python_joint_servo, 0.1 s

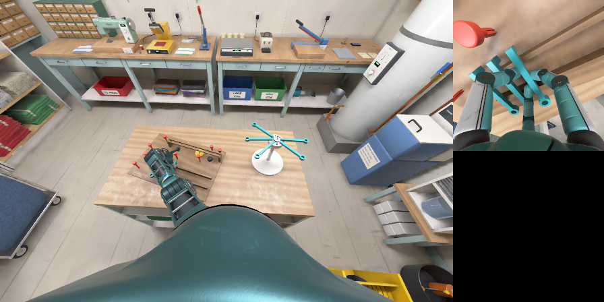R joints -43 41 40 -25 -47 -139, 517 359 837, 1 0 -100, -97 -24 -1, 23, tips 0 -24 152, 11 6 154, -21 12 152. Torso joints 747. Base. Head 3 55. Camera 102 4 1631, 57 3 -82, 5 -100 0
arm.servo_j([-0.749, 0.708, 0.699, -0.444, -0.819, -2.429])
arm.gripper.move(0.023)
arm.move_thumb(0.000, -0.024, 0.152)
arm.move_index(0.011, 0.006, 0.154)
arm.move_middle(-0.021, 0.012, 0.152)
torso.move(0.747)
base.move(0.000, 0.000, 0.000)
head.move(0.050, 0.957)

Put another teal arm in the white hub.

arm.servo_j([-0.746, 0.673, 0.836, -0.413, -0.915, -2.473])
arm.gripper.move(0.009)
arm.move_thumb(0.000, -0.022, 0.152)
arm.move_index(0.000, 0.000, 0.149)
arm.move_middle(-0.019, 0.012, 0.152)
head.move(0.052, 0.957)
